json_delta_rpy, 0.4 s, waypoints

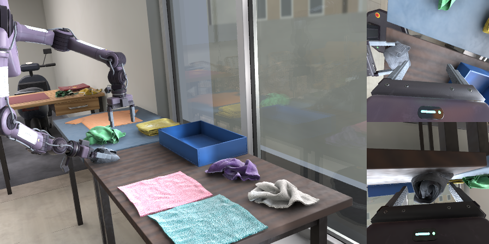R 402 45 38, 88 21 -42, -23 97 0, 108. L 535 107 147, 0 0 -100, 97 23 0, 100. Base. Camera 49 -1496 544, 43 87 -25, 88 -46 -8

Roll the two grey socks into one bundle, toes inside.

{"right": {"position": {"x": 17.8, "y": 4.1, "z": -16.2}}, "left": {"position": {"x": -0.2, "y": -0.1, "z": 0.1}}, "base": {"forward": 0.0, "left": 0.1, "turn_left": 0.0}}
